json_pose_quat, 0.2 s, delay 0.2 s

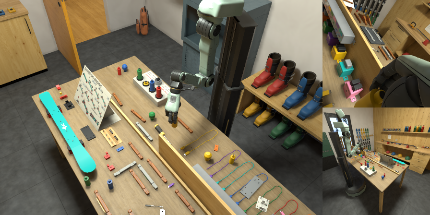R 324 251 1075, -1 1 -100, 49 87 0, 30, tips 20 31 149, 31 81 150, 8 80 150, -13 52 68. Base. Camera 622 1339 2298, -14 -69 -71, -98 19 0
{"arm": {"position": [0.324, 0.251, 1.075], "rotation": [0.005, -0.255, -0.967, -0.003], "gripper": 0.030, "thumb": [0.020, 0.031, 0.149], "index": [0.031, 0.081, 0.150], "middle": [0.008, 0.080, 0.150], "ring": [-0.013, 0.052, 0.068]}, "base": [0.000, 0.000, 0.000]}

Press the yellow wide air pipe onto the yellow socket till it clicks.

{"arm": {"position": [0.390, 0.175, 1.080], "rotation": [0.001, -0.483, -0.876, 0.001], "gripper": 0.015, "thumb": [0.021, 0.044, 0.146], "index": [0.030, 0.074, 0.148], "middle": [0.008, 0.075, 0.148], "ring": [-0.013, 0.052, 0.067]}}
